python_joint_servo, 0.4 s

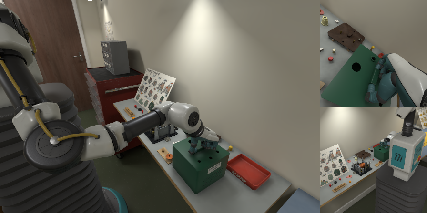R joints 0 48 90 40 -54 14, 448 -517 917, 0 1 -100, 98 -19 0, 24, tips 16 20 107, 16 74 107, 6 44 70, -10 40 62, -21 40 55. Torso joints 455. Base. Camera 46 -756 1333, 58 68 -44, 76 -65 -3
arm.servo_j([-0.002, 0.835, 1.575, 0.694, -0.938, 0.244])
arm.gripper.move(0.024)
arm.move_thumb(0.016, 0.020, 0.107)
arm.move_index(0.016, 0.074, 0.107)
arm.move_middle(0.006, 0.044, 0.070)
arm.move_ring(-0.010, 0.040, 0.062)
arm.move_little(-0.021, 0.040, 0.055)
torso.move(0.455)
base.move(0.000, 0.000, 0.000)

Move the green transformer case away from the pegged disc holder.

arm.servo_j([-0.010, 0.852, 1.593, 0.702, -0.942, 0.259])
arm.gripper.move(0.009)
arm.move_thumb(0.017, 0.034, 0.102)
arm.move_index(0.019, 0.060, 0.102)
arm.move_middle(0.006, 0.044, 0.066)
arm.move_ring(-0.009, 0.041, 0.058)
arm.move_little(-0.021, 0.040, 0.053)
